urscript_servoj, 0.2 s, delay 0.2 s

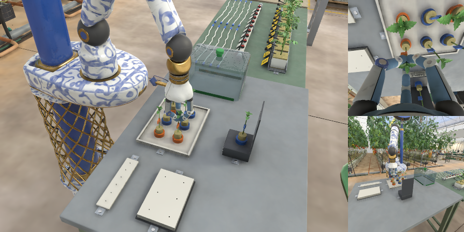R joints 3 23 -14 119 11 38 -83, 447 -94 114, 3 2 -100, 52 85 3, 0, tips 0 -7 145, 7 5 145, -7 4 146. Torso joints 589. Base. Camera 726 -745 719, -32 69 -65, 90 43 3
servoj([0.0527, 0.4051, -0.2357, 2.0751, 0.1915, 0.6603, -1.4414])
rq_move(255)
set_thumb([0.000, -0.007, 0.145])
set_index([0.007, 0.005, 0.145])
set_middle([-0.007, 0.004, 0.146])
set_torso([0.589])
set_base([0.000, 0.000, 0.0000])

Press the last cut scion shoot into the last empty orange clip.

servoj([0.0518, 0.4025, -0.2365, 2.0742, 0.1901, 0.6637, -1.4401])
set_thumb([0.000, -0.006, 0.145])
set_index([0.005, 0.003, 0.143])
set_middle([-0.005, 0.002, 0.144])
set_base([0.000, 0.000, -0.0001])
